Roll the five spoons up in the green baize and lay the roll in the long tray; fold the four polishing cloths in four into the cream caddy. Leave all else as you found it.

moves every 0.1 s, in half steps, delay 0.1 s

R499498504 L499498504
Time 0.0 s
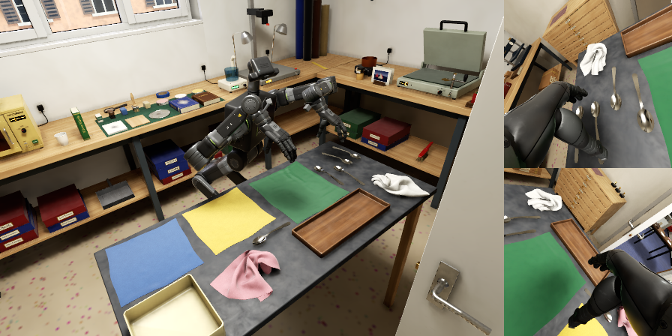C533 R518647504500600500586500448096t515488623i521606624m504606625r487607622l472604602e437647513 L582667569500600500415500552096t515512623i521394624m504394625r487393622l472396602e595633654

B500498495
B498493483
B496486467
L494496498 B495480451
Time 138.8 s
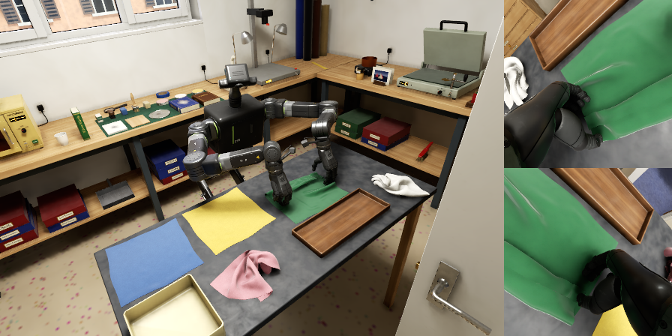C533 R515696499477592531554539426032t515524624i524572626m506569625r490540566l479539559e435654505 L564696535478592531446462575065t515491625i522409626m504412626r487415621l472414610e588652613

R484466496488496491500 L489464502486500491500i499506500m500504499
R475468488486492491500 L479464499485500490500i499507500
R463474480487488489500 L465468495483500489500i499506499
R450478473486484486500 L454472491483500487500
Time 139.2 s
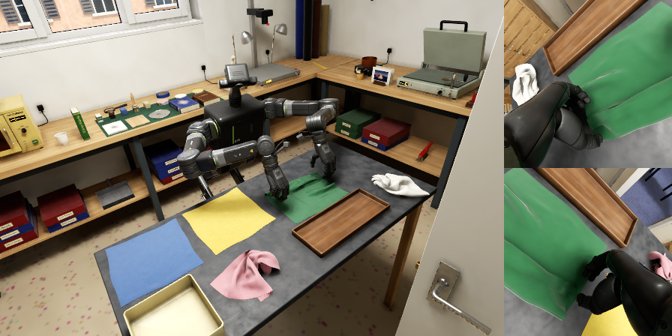C533 R512690497482596522559529425031t515524624i524569625m506569625r490540566l479539559e429651504 L562689535484596522444473578061t515491625i521414626m504415625r487415621l472414610e588649615

R445482471488484487500 L444478490483500487500e487478482
R446484473487482489500 L438484487485500488500
R452490475487482489500 L439490486486500491500
R455494479489482489500 L441496486488500491500
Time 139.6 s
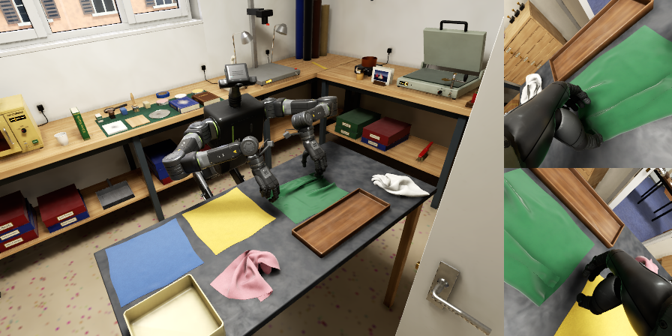C533 R502687491488599512570517430031t515524624i524569625m506569625r490540566l479539559e415652505 L552686532492599511442486580060t515491625i521416625m504415625r487415621l472414610e586645612

R458496480492482488500 L442498484490500492500
R460496483492482488500 L441500486489500494500
R463498484491484490500 L443502487491500495500
R467498485493486491500 L450502490491500495500
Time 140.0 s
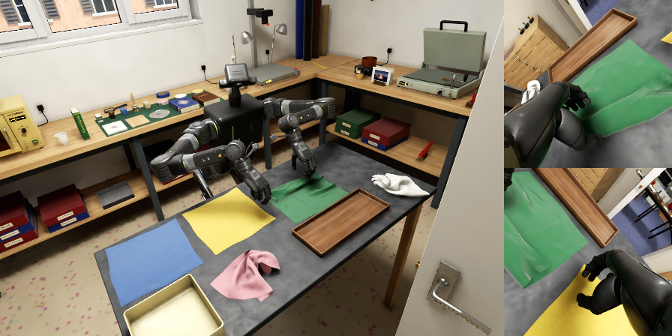C533 R494686487495600504579507439031t515524624i524569625m506569625r490540566l479539559e402654507 L540686528497600504442495581060t515491625i521416625m504415625r487415621l472414610e582644605

R474498490494490493500 L460502492493500495500
R483498494496492494500 L472500494
R492496499 L484500498498500499500
R497498501 L496498500498500499500
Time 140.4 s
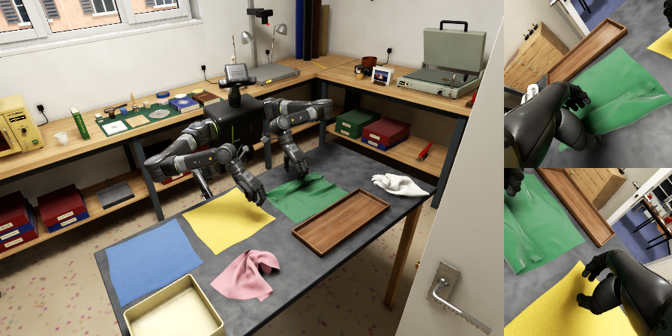C533 R490686484499600500583500444031t515524624i524569625m506569625r490540566l479539559e395656510 L533686526500600500441500581060t515491625i521416625m504415625r487415621l472414610e578644600

hold
L501498503
R499498502
hold
L501502503
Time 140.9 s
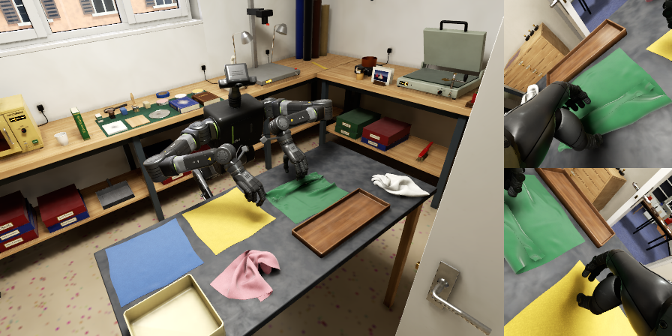C533 R490686484499600500583500444031t515524624i524569625m506569625r490540566l479539559e394656510 L532686526500600500441500581060t515491625i521416625m504415625r487415621l472414610e577644599

L500506504498502499500
L500514504496506499500e503504503
L499522504497508497500
L499528504495510496500
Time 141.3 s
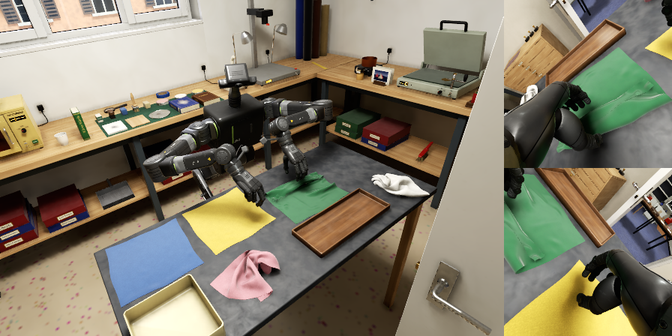C533 R489687484499600500583500444031t515524624i524569625m506569625r490540566l479539559e394656510 L532688526501600499443501582060t515491625i521416625m504415625r487415621l472414610e578645600

L499530504494510498500
L500528504494508498500
L500524504
L501520503498502499500
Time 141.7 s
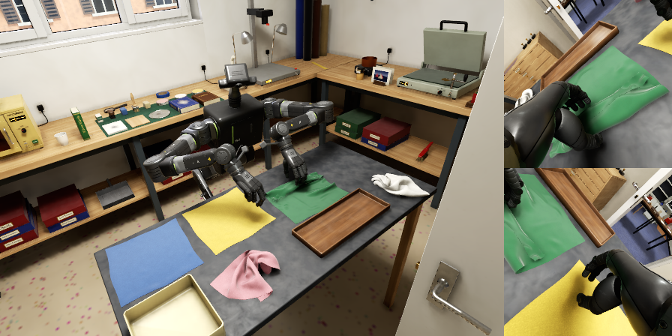C533 R489686484499600500583500444031t515524624i524569625m506569625r490540566l479539559e394656510 L532694526503600495448505585060t515491625i521416625m504415625r487415621l472414610e580648601

L499518502
L501516503498500499500
L499514502
L501510503498500499500
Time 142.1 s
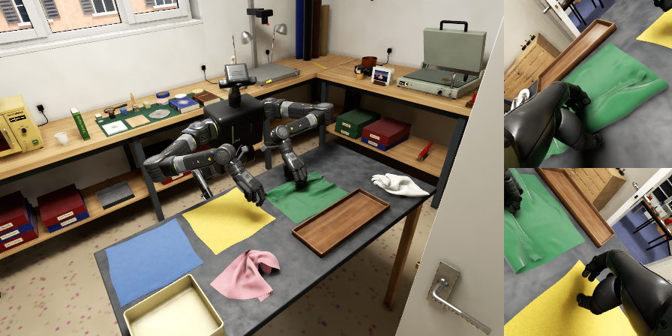C533 R489686484499600500583500444031t515524624i524569625m506569625r490540566l479539559e394656510 L532698526503600494449506586060t515491625i521416625m504415625r487415621l472414610e580651601

hold
L501500503
hold
hold
hold
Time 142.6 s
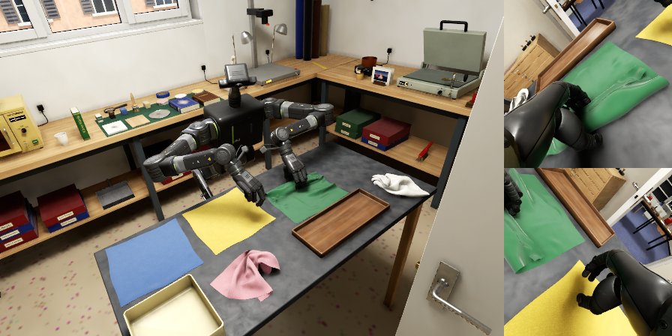C533 R489686484499600500583500444031t515524624i524569625m506569625r490540566l479539559e394656510 L532700526503600494449507586060t515491625i521416625m504415625r487415621l472414610e580651601

hold
L500498504
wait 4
Lt500496500i500506500m500505500r500505500l500504500
L502498501
L502498501502500501500t500496500m500505500r500505500
L502498501t500496500i500505500m500505500r500505500l500503499
Lt500496500i500505500m500505500r500505500l500503500
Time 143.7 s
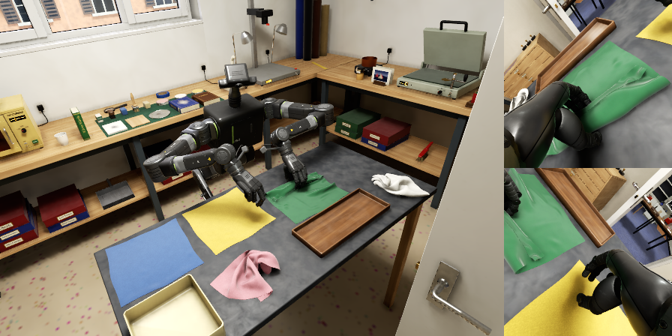C533 R489686484499600500583500444031t515524624i524569625m506569625r490540566l479539559e394656510 L533700526503600495449506586051t515487625i521421625m504420625r488420621l472418610e580651601

Lt500496500m500505500r500505500l500504500
L502498501502500501500t500496500i500504500m500505500r500505500l500505500
Lt500496500i500504500m500505500r500505500
Lt500496500i500504500m500505500r500505500l500504500
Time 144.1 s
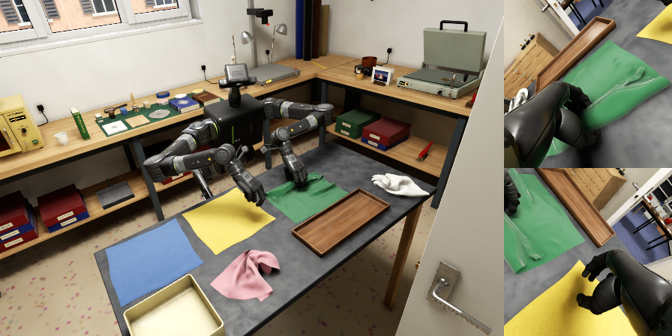C533 R489686484499600500583500444031t515524624i524569625m506569625r490540566l479539559e394656510 L533700526503600495449505586042t515483625i521426625m504426625r488426622l472422609e580651601

Lt500495500i500504500m500505500r500505500l500505500
L502498501501500503500t500495500i500504500m500505500r500505500l500505500
Lt500495500i500504500m500505500r500505500l500505500
Lt500495500i500504500m500505500r500505500l500505500
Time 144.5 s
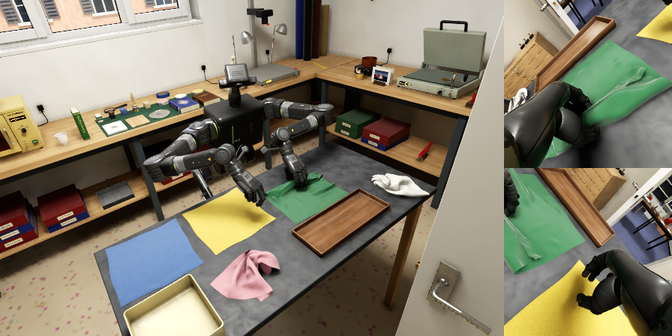C533 R489686484499600500583500444031t515524624i524569625m506569625r490540566l479539559e394656510 L533700526502600497449504586031t515477625i521431625m504433625r488432622l472429609e580651601

Lt500495500i500504500m500505500r500505500l500505500
Lt500494500i500505500m500506500r500505500l501506500
Lt500496499i500505500m500506499r500506500l501506500
Lt500498499i500506500m500507499r500506500l500505500
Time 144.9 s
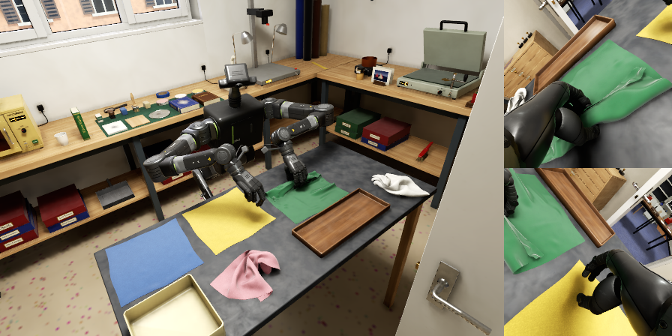C533 R489686484499600500583500444031t515524624i524569625m506569625r490540566l479539559e394656510 L533700525502600497449504586026t515476625i521434626m504436626r487437622l472434609e580652601

Li500506499m501507499r500506500l500505500
Li500507500r500506499l500505500
Li500507500m500506500r500507499l500505500
Li500506500m500506500r500506499l500505500
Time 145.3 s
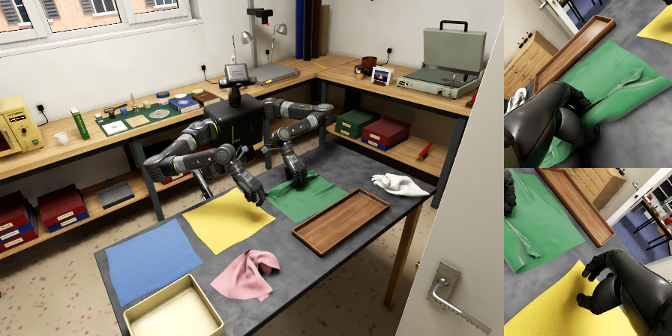C533 R489686484499600500583500444031t515524624i524569625m506569625r490540566l479539559e394656510 L533700525502600497449504586022t516477625i521438626m504442626r487443622l472441609e580652601

Li500508499m500506500r500506500l500505500
Li500508499m500507499r500505500l500506500
Li500508499m500506499r500505500l500506500
Li500507499
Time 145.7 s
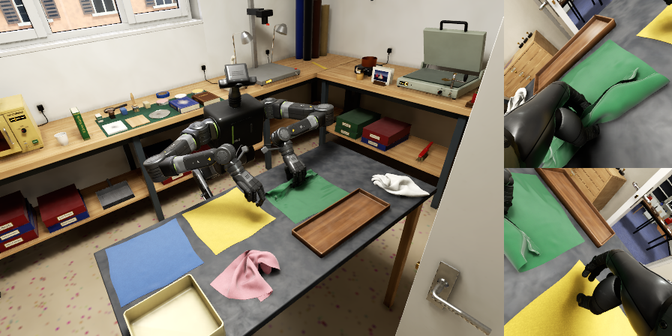C533 R489686484499600500583500444031t515524624i524569625m506569625r490540566l479539559e394656510 L533700525502600497449504586013t516476624i521446626m504449626r487449622l472447610e580652601

Lt499495499i500502499m500502499
Lt500482497i499508497m501504498
Lt502472492i498513494m501507496
Lt503468489i498515493m501508495
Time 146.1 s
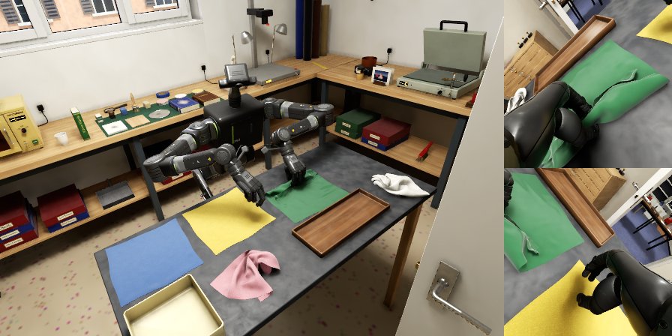C533 R489686484499600500583500444031t515524624i524569625m506569625r490540566l479539559e394656510 L533700525502600497449504586007t515474624i521450625m504452625r487452622l472451609e580652601

Lt503470489i498516493m501509496
hold
Li498516493m500508496
hold
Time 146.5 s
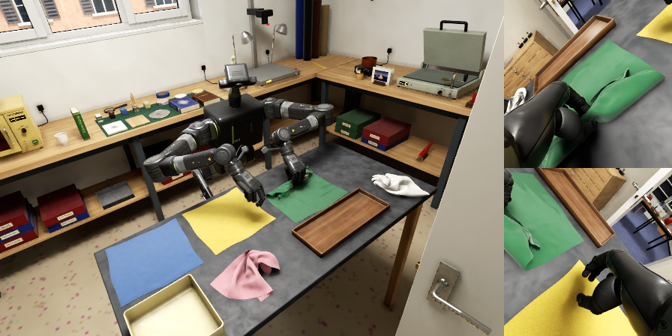C533 R489686484499600500583500444031t515524624i524569625m506569625r490540566l479539559e394656510 L533700526502600497449504586000t516466623i522451625m507453626r487452622l472451609e580652601

Lt502474489
Lt502473489i497516492
hold
hold
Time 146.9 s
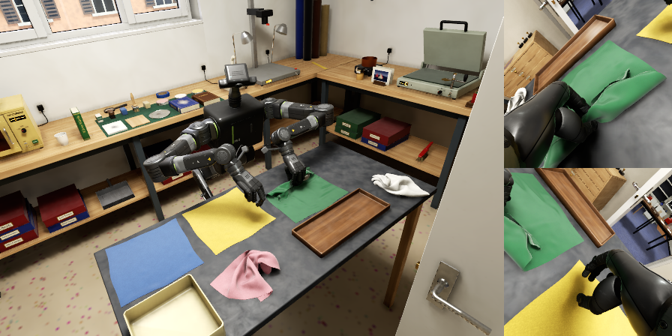C533 R489686484499600500583500444031t515524624i524569625m506569625r490540566l479539559e394656510 L533700525502600497449504586000t516466624i522452625m505454625r487452622l472451610e580652601

Li497517492
hold
hold
Lt502473489
